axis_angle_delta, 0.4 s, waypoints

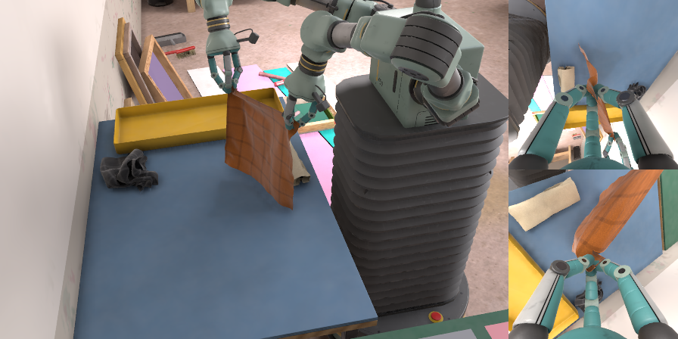R 519 -71 277, -6 44 -89, 80 56 22, 0, tips 0 -7 147, -2 8 146, -8 1 148. L 396 143 281, 26 -10 -96, 74 66 13, 0, tips 0 9 148, 6 -4 149, -5 -5 148. Base. Camera 619 1151 961, -10 -78 -62, -98 16 -5

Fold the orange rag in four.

right position: 1.2 0.9 -2.8; rotation: -0.70 -0.69 0.17 0.7; gripper: 1.7; thumb: 0.0 1.7 -1.0; index: -1.6 -1.8 -1.5; middle: 2.5 -1.0 -1.7
left position: 1.2 0.9 -2.2; rotation: 1.00 0.01 0.01 0.4; gripper: 1.9; thumb: 0.0 -2.1 -1.2; index: -2.3 1.5 -1.8; middle: 2.1 1.5 -1.7
base: 0.0 0.0 0.0
